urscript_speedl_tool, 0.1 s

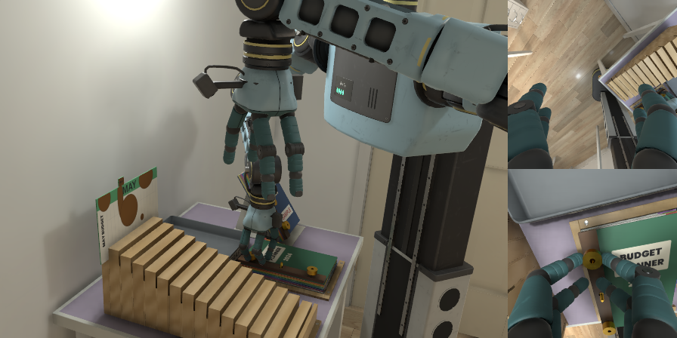R 46 602 1077, 0 100 0, 54 0 84, 19, tips 19 -18 131, 19 18 131, -19 12 129, -19 -12 129. L 21 220 620, 0 100 0, -40 0 92, 112, tips 19 66 131, 19 -66 131, -19 -66 131, -19 66 131. Base. Camera 663, 2 33 94, 100 -6 0

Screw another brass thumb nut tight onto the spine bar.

speedl(in_tool([0.008, -0.037, -0.006, -0.01, -0.01, 2.18]), a=5) # right
rq_move(247) # right
set_thumb([0.000, 0.000, 0.000]) # right
set_index([0.000, -0.014, 0.007]) # right
set_middle([0.000, 0.000, 0.000]) # right
set_ring([0.000, 0.000, 0.000]) # right
speedl(in_tool([0.000, 0.000, 0.000, 0.00, 0.00, 0.00]), a=5) # left
rq_move(0) # left
set_thumb([0.000, 0.000, 0.000]) # left
set_index([0.000, 0.000, 0.000]) # left
set_middle([0.000, 0.000, 0.000]) # left
set_ring([0.000, 0.000, 0.000]) # left
set_base([0.000, 0.000, 0.00])
